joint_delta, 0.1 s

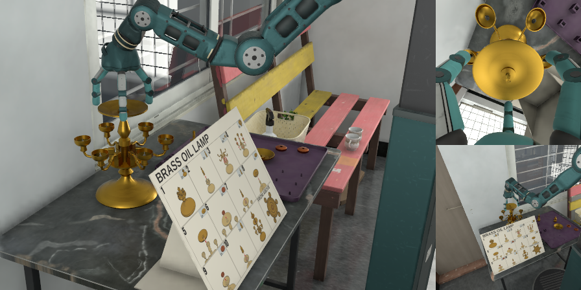R joints -32 36 81 -13 -78 -162, 553 270 253, 0 0 -100, -98 -22 0, 135, tips 0 -76 152, 65 38 153, -66 38 153. Torso joints 742. Base. Camera -355 1245 718, 49 -77 -40, -84 -55 3

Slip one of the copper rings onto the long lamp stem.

R501504510504487493500t500501500i501500500m500499500 B500500500
